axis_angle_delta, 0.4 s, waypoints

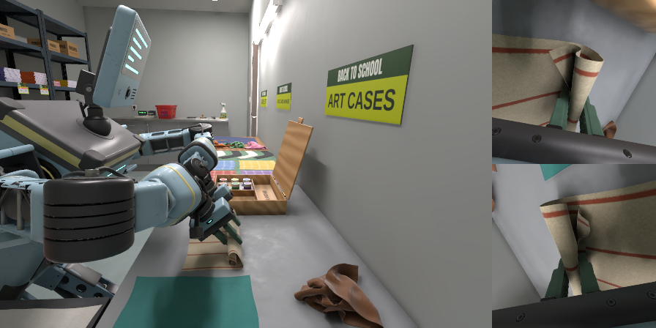R 540 -122 26, 61 13 -78, -78 0 -62, 16. L 540 -16 26, 62 -11 -78, 78 0 62, 16. Base. Camera 524 -751 398, 7 97 -23, 100 -6 2

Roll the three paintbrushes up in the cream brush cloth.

right position: 0.9 0.0 0.2; rotation: 0.01 -1.00 0.00 10.0; gripper: 1.2
left position: 1.0 0.0 0.3; rotation: 0.03 -1.00 0.00 10.1; gripper: 1.3
base: 0.0 0.0 0.0
